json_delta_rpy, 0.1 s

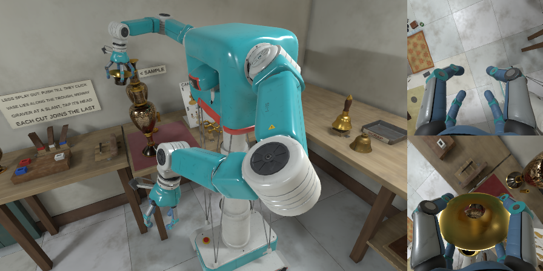R 391 -449 429, 23 -11 -97, -97 -7 -22, 90, tips 0 -55 123, 47 0 121, 0 48 121, -47 0 121. L 393 283 205, 34 -1 -94, 42 -90 16, 56, tips 0 35 123, 34 0 123, 0 -34 123, -34 0 123. Base. Camera 391 737 735, -27 -80 -53, -92 37 -9

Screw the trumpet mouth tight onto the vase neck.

{"right": {"position": {"x": -11.8, "y": 16.2, "z": 7.2}, "rotation": {"roll": 1.0, "pitch": 3.3, "yaw": 5.4}, "grip": 0.59, "middle": {"middle_x": 0.0, "middle_y": 0.5, "middle_z": 1.0}}}
